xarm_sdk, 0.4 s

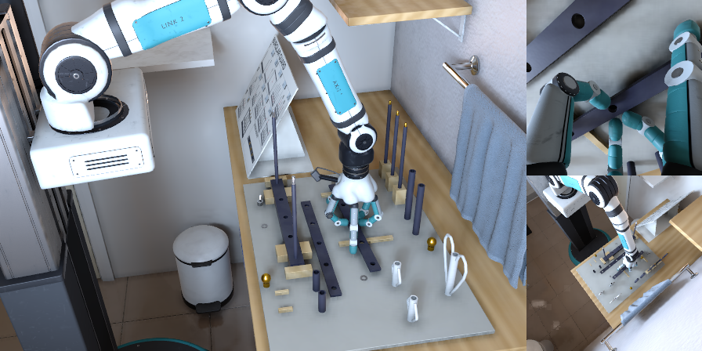R 604 30 760, 0 0 -100, 100 -5 0, 23, tips 0 -21 132, 100 -32 140, 9 16 132, -10 16 132, -90 -29 145. Camera 198 -989 1635, 15 82 -55, 97 -22 -6
arm.set_servo_cartesian([603.6, 29.7, 759.8, 179.9, 0.1, 87.3])
arm.set_gripper_position(123)
arm.move_thumb(0.0, -20.9, 132.1)
arm.move_index(99.9, -32.5, 140.0)
arm.move_middle(9.5, 16.1, 132.1)
arm.move_ring(-9.6, 16.2, 132.1)
arm.move_little(-89.8, -29.2, 144.5)

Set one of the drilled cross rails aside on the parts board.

arm.set_servo_cartesian([601.3, 30.0, 769.6, 179.9, 0.0, 87.3])
arm.set_gripper_position(143)
arm.move_thumb(0.0, -22.9, 132.0)
arm.move_index(99.9, -32.5, 140.2)
arm.move_middle(10.5, 17.1, 132.1)
arm.move_ring(-10.6, 17.2, 132.1)
arm.move_little(-89.6, -29.1, 144.6)
